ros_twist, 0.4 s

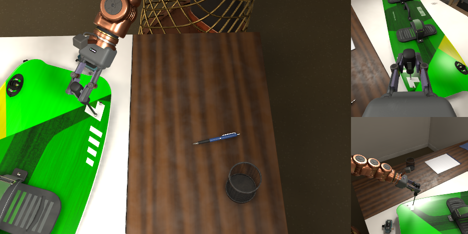R 756 304 219, 84 15 -52, 20 -98 4, 26. Camera 954 839 1082, -32 -33 -89, -70 72 -1

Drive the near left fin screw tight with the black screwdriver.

twist: {linear: {x: 0.000, y: -0.003, z: 0.001}, angular: {x: -0.09, y: -0.05, z: -0.72}}
gripper: {position: 0.001}
